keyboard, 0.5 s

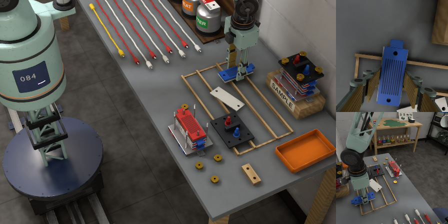R 266 1384 1433, 0 100 0, 44 0 -90, 57. Base. Camera 1428, -1 75 66, 100 1 0

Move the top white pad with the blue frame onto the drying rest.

> f8 x3
